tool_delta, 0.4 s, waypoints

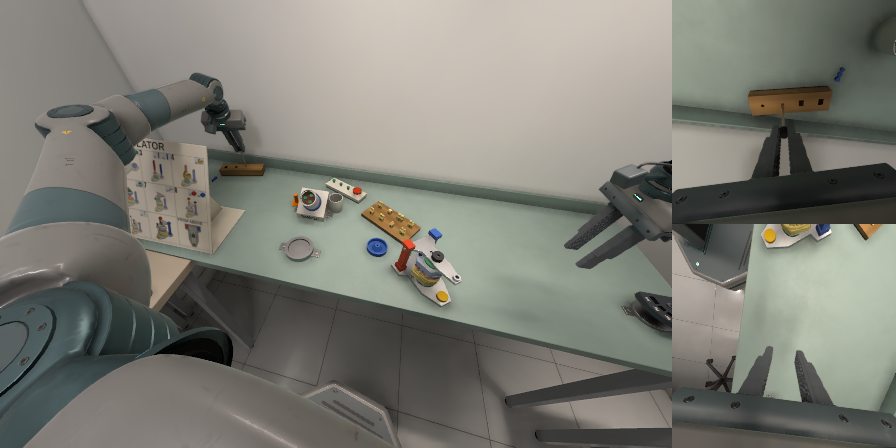R 520 392 279, 0 100 0, 18 0 98, 38. L -383 445 827, -4 91 40, -100 0 -9, 13. Base. Head 25 47. Camera 563, 0 73 68, 100 0 0

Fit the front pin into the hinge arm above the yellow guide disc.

R500500500500500500500 L483497456500499500488 B500500500
